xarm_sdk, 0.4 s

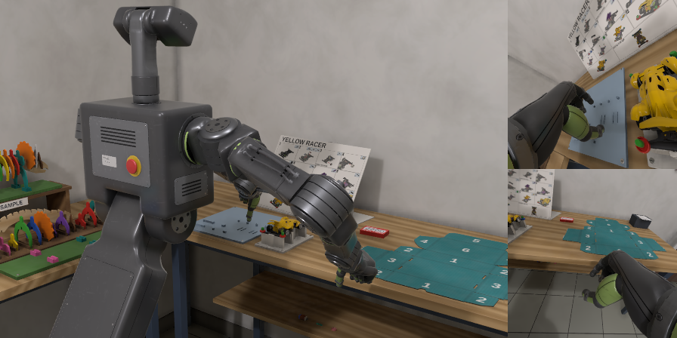R 333 -376 46, 27 44 -86, 95 -29 15, 17, tips 15 24 124, 15 70 125, 7 44 74, -10 40 66, -21 39 60. L 555 100 80, 22 34 -92, -87 -36 -34, 32, tips 15 -15 124, 15 -80 126, 7 -44 74, -10 -41 66, -21 -39 60. Base. Camera -905 -1022 664, 77 59 -23, 61 -80 0
right.set_servo_cartesian([332.7, -375.8, 46.5, 169.9, -29.7, 78.1])
right.set_gripper_position(153)
right.move_thumb(15.4, 24.3, 124.2)
right.move_index(15.2, 69.5, 125.2)
right.move_middle(6.6, 43.6, 74.0)
right.move_ring(-9.7, 39.7, 66.4)
right.move_little(-21.4, 39.3, 59.6)
left.set_servo_cartesian([555.1, 99.7, 80.3, -159.8, 12.3, -63.0])
left.set_gripper_position(280)
left.move_thumb(15.2, -15.0, 124.4)
left.move_index(15.0, -79.6, 125.6)
left.move_middle(6.6, -43.7, 74.2)
left.move_ring(-10.1, -40.7, 65.6)
left.move_little(-21.1, -39.4, 59.5)
base.move(0.0, 0.0, 0.0)

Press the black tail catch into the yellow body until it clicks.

right.set_servo_cartesian([336.4, -372.2, 50.5, 169.4, -29.2, 78.4])
right.move_thumb(15.1, 23.8, 124.2)
right.move_index(15.1, 69.6, 125.3)
right.move_middle(6.5, 42.8, 73.3)
right.move_little(-21.4, 39.3, 58.9)
left.set_servo_cartesian([530.3, 71.0, 97.3, -162.1, 4.5, -50.7])
left.set_gripper_position(102)
left.move_thumb(15.2, -27.1, 124.4)
left.move_index(14.9, -64.0, 125.6)
left.move_middle(6.6, -43.7, 74.3)
left.move_ring(-10.1, -40.7, 65.7)
left.move_little(-20.8, -39.5, 59.5)
base.move(0.0, 0.1, 0.0)
